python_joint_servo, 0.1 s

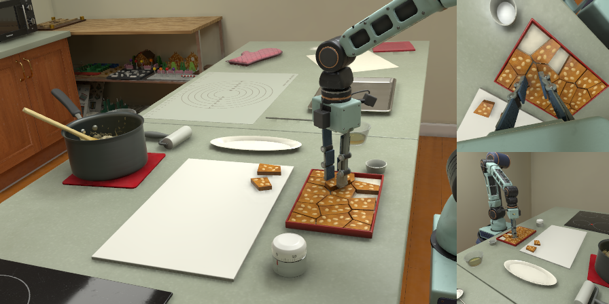R joints -6 -7 -26 129 -4 57 -69, 315 -116 46, 0 -1 -100, -79 62 0, 30. Torso joints 262. Base. Camera 130 945 574, 36 -85 -39, -93 -36 -8
arm.servo_j([-0.102, -0.128, -0.451, 2.251, -0.071, 1.003, -1.211])
arm.gripper.move(0.030)
torso.move(0.262)
base.move(0.000, 0.000, 0.000)

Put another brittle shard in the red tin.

arm.servo_j([-0.101, -0.122, -0.455, 2.262, -0.069, 0.987, -1.218])
arm.gripper.move(0.026)
